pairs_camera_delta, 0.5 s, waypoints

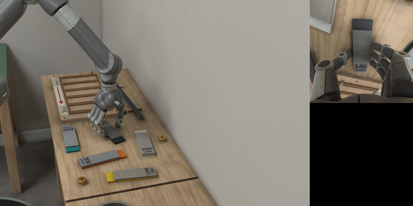R -189 95 1668, -5 88 47, -82 23 -52, 57, tips 0 -42 176, 30 39 178, 0 39 178, -30 39 178. Base. Camera 911, 4 -88 -47

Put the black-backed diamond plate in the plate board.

position x=-1 y=+9 z=+5 rotation rx=-0.4 ry=+0.3 rz=-0.4 grip=+1 thumb thumb_x=+0 thumb_y=+0 thumb_z=+0 index index_x=+0 index_y=+0 index_z=+0 middle middle_x=+0 middle_y=+0 middle_z=+0 ring ring_x=+0 ring_y=+0 ring_z=+0
